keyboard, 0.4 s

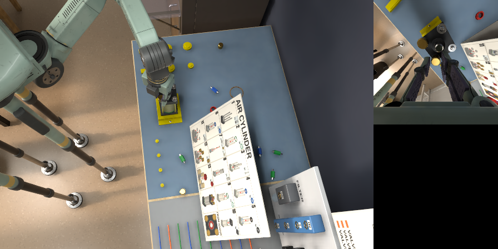R -66 934 422, 0 100 0, 89 0 -45, 25. Base. Camera 1938, 2 95 33, 100 -2 0

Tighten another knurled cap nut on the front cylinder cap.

> f2 s1 q1 x12
